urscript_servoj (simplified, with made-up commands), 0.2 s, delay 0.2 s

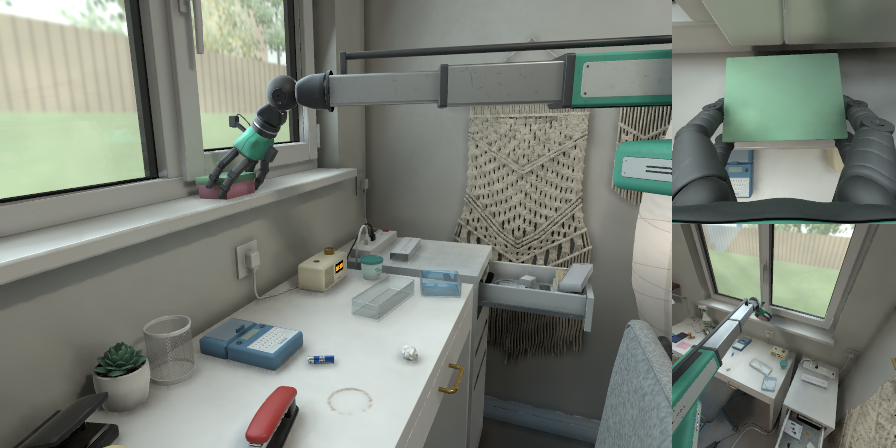R joints -60 200 200 -11 -55 109, 588 867 308, 41 42 -81, 71 -71 0, 113, tips 19 -65 147, 18 64 147, -18 60 147, -18 -61 147. Torso joints 927. Camera -481 993 446, 92 -32 -22, -34 -94 -3
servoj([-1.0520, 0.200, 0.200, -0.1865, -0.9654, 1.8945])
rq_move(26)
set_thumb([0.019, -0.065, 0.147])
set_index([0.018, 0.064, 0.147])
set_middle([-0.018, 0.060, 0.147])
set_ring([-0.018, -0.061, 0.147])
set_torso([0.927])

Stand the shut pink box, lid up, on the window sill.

rq_move(12)
set_thumb([0.019, -0.069, 0.147])
set_index([0.018, 0.068, 0.147])
set_middle([-0.018, 0.064, 0.147])
set_ring([-0.018, -0.065, 0.147])
